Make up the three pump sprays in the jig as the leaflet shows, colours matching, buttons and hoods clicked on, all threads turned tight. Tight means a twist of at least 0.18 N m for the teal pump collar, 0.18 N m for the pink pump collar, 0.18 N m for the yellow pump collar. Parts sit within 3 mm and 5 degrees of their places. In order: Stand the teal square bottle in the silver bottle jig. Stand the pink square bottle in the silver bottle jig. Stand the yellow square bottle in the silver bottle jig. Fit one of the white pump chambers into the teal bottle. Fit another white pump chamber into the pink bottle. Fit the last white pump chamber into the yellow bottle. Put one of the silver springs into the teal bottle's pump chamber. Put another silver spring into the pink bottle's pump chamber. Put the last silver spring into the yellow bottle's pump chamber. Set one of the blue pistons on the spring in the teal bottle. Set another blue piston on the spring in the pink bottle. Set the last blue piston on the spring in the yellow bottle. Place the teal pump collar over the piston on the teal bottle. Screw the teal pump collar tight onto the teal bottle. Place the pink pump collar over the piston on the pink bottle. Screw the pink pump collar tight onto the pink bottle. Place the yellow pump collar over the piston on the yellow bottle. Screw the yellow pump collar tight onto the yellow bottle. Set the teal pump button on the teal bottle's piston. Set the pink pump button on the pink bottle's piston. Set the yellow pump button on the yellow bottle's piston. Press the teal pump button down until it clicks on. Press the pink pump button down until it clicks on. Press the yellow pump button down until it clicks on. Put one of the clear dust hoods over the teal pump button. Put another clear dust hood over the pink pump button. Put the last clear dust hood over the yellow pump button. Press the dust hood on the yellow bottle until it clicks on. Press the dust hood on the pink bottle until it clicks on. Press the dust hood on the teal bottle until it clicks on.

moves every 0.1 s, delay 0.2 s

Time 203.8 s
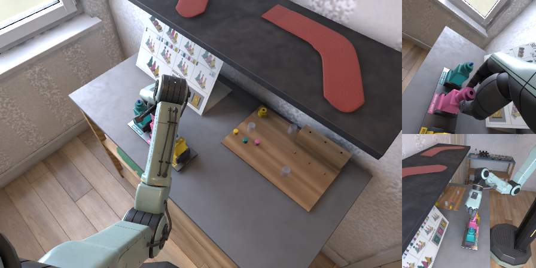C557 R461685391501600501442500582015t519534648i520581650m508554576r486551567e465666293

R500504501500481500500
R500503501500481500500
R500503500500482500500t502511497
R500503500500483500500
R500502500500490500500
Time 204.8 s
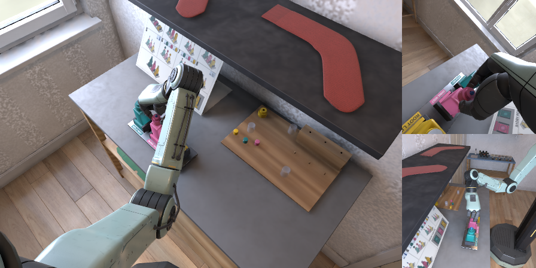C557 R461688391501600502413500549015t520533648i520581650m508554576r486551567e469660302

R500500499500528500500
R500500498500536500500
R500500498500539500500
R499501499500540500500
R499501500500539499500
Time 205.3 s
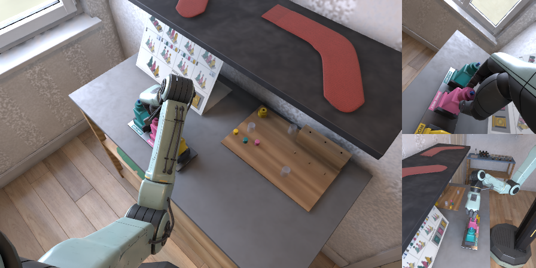C557 R461688391501600501447500585015t520533648i520581650m508554576r486551567e465667291

R499500500500538499500
R499500499500538499500
R499501499500537499500
R499500500500537499500
R499500500500537499500
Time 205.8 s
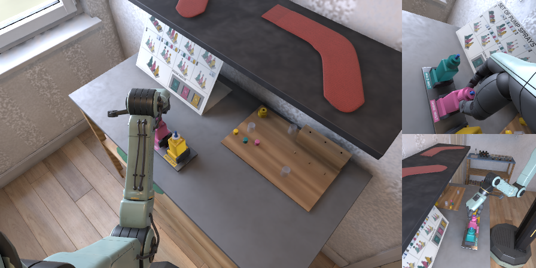C557 R460688391501600500516500599015t520533648i520581650m508554576r486551567e457670284

R499501500500538499500
R499501500499539499500
R499501500499540500500
R499501501499542500500
R499500501499539499500
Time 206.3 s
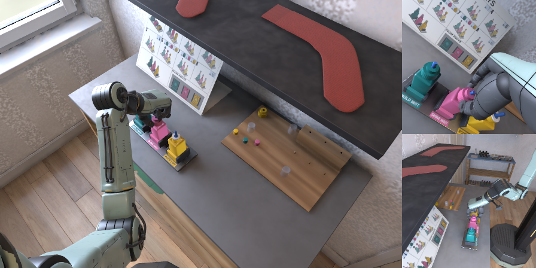C557 R460688391501600499578500563015t520533648i520581650m508554576r486551567e449667291

R498500500499534499500
R499500499499521500500
R500500499499507500500
hold
R500500500
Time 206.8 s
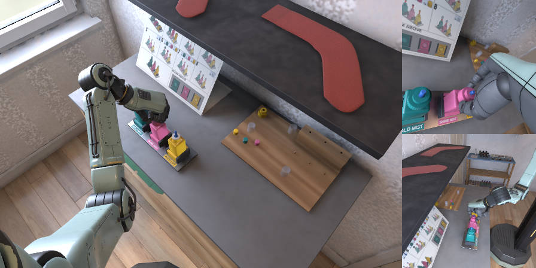C557 R460688391501600499598500518015t520533648i520581650m508554576r486551567e445661302

hold
Rt501509498i501491498
R500500500500498500500t500503499i500496499
R500500499500495500500t500499500i500501500
R500500499500487500500
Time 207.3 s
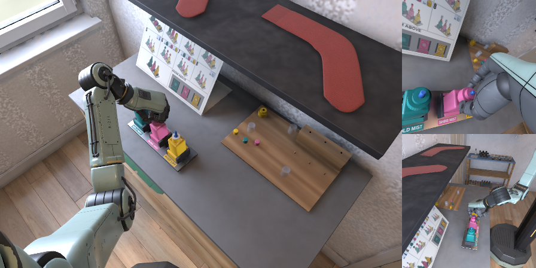C557 R460688391501600498598500519015t520533648i520581650m508554576r486551567e445660303

R501500499500478500500i500501500
R501500500500469501500t500499500
R501500500500462501500t500497500i500502500
R501500499501459501500
R501500499501460501500t500497500m500499502r500499502
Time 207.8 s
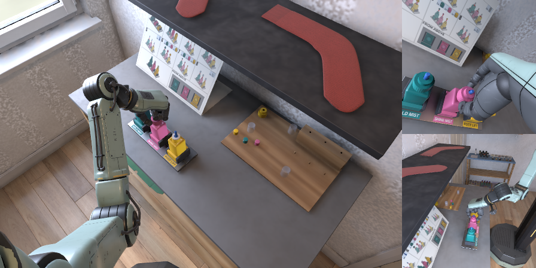C557 R460688391501600498578500562019t520531648i520584650m508554576r486551567e449667292

R501499500501462501500m500499507r500498506
R501499501501463501500m500500507r500497508
R500500501501463501500t500499500m500500507r500498508
R500500500501462501500m500500506r500500506
R501500500500462501500m500499504r500500504
